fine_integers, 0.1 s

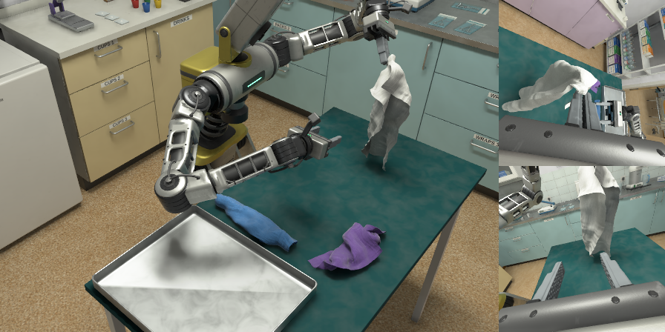R 399 -54 223, 8 96 -26, 100 -8 0, 61. L 450 163 383, 53 -55 -64, -21 -82 53, 3. Base. Camera 881 -1111 1003, -45 64 -62, 81 58 1
39928,-5378,22269,-14716,-13486,-11249,6110,44973,16271,38348,24088,-517,7907,266,0,0,0

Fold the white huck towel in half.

39925,-5378,22270,-14716,-13483,-11248,6110,44968,16268,38357,24085,-529,7913,334,-15,1,-1
